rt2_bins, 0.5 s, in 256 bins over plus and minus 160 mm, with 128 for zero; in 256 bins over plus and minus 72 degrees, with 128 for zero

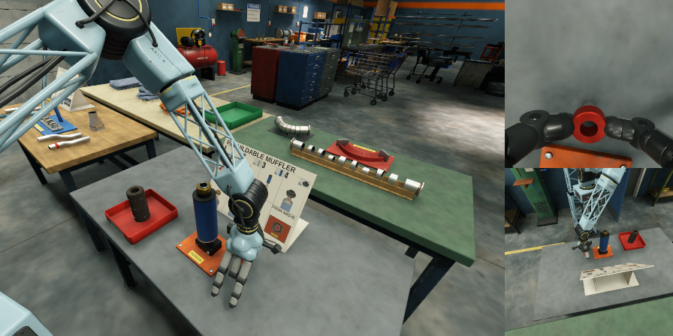R 556 -274 41, 0 0 -100, -99 12 0, 27, tips 0 -26 157, 30 119 162, 0 24 158, -30 118 162. Base. Camera 136 -439 702, 79 30 -54, 38 -92 4

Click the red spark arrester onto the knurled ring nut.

0 128 128 141 128 128 130 234 128 131 128 128 119 133 128 126 128 128 119 134 128 128 128
